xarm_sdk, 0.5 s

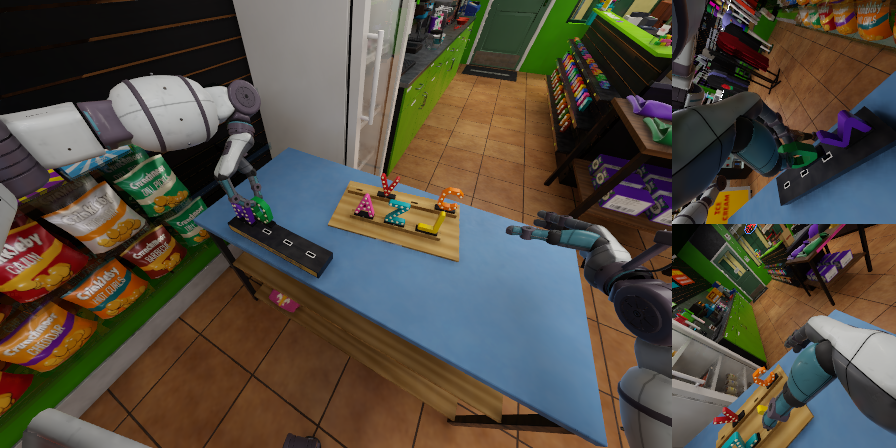R 647 -346 226, 65 67 -37, 64 -74 -20, 119, tips 21 -14 152, 30 130 154, 6 130 155. L 614 368 183, -13 -40 -91, 96 -27 -2, 13, tips 21 -38 153, 34 -71 154, 9 -72 154. Base. Head 14 49. Camera 205 18 626, 63 15 -76, 24 -97 0
right.set_servo_cartesian([647.2, -346.1, 226.3, -151.6, -65.0, 15.0])
right.set_gripper_position(850)
right.move_thumb(21.3, -13.6, 151.9)
right.move_index(29.9, 129.6, 153.6)
right.move_middle(5.8, 130.3, 154.5)
left.set_servo_cartesian([614.3, 368.3, 183.3, -178.8, 24.9, 74.7])
left.set_gripper_position(96)
left.move_thumb(21.2, -37.8, 153.0)
left.move_index(33.9, -70.8, 154.5)
left.move_middle(9.2, -72.4, 153.9)
base.move(0.0, 0.0, 0.0)
head.move(13.7, 49.2)

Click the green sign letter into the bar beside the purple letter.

right.set_servo_cartesian([647.7, -345.9, 226.1, -151.6, -64.9, 15.0])
right.move_thumb(21.2, -13.5, 151.9)
right.move_index(30.0, 129.5, 153.6)
left.set_servo_cartesian([611.5, 371.3, 174.1, -178.6, 24.4, 73.3])
left.set_gripper_position(2)
left.move_thumb(23.5, -51.2, 149.8)
left.move_index(32.0, -63.4, 151.9)
left.move_middle(8.2, -66.8, 151.0)
base.move(0.0, 0.1, 0.0)
